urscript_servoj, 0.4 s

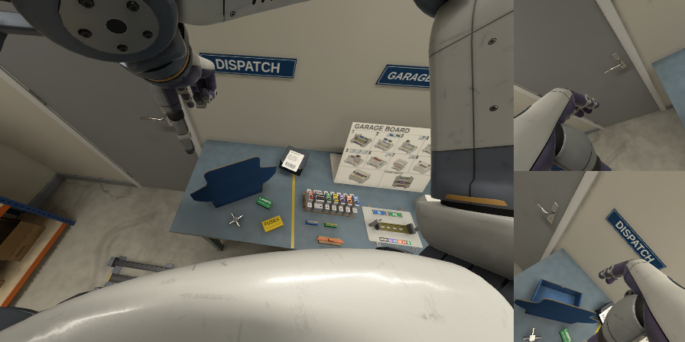R joints 124 8 -82 114 90 -98 106, 375 74 553, 0 0 -100, 100 0 0, 96, tips 15 -12 123, 23 106 124, 6 106 125, -10 40 68, -21 39 60. L joints -39 78 87 118 93 -101 17, 350 473 562, 0 -1 -100, -100 0 0, 96, tips 15 12 123, 21 -106 124, 4 -106 125, -13 -107 122, -28 -104 102. Torso joints 912. Base. Head -8 57. Camera 120 -10 761, 54 -7 -84, -13 -99 0
servoj([2.1616, 0.1337, -1.4393, 1.9875, 1.5711, -1.7064, 1.8505]) # right
rq_move(0) # right
set_thumb([0.015, -0.012, 0.123]) # right
set_index([0.023, 0.106, 0.124]) # right
set_middle([0.006, 0.106, 0.125]) # right
set_ring([-0.010, 0.040, 0.068]) # right
set_little([-0.021, 0.039, 0.060]) # right
servoj([-0.6840, 1.3628, 1.5253, 2.0640, 1.6305, -1.7608, 0.3017]) # left
rq_move(0) # left
set_thumb([0.015, 0.012, 0.123]) # left
set_index([0.021, -0.106, 0.124]) # left
set_middle([0.004, -0.106, 0.125]) # left
set_ring([-0.013, -0.107, 0.122]) # left
set_little([-0.028, -0.104, 0.102]) # left
set_torso([0.912])
set_base([0.000, 0.000, 0.0000])
set_head([-0.1313, 0.9922])

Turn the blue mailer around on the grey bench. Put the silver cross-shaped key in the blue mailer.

servoj([2.1596, 0.1333, -1.4415, 1.9896, 1.5687, -1.7049, 1.8527]) # right
set_middle([0.005, 0.106, 0.125]) # right
set_ring([-0.010, 0.040, 0.066]) # right
set_little([-0.021, 0.039, 0.061]) # right
servoj([-0.5422, 1.2530, 1.2371, 1.9383, 1.6452, -1.6497, 0.1872]) # left
set_torso([0.914])
set_base([0.000, 0.000, 0.0001])
set_head([-0.1293, 0.9914])
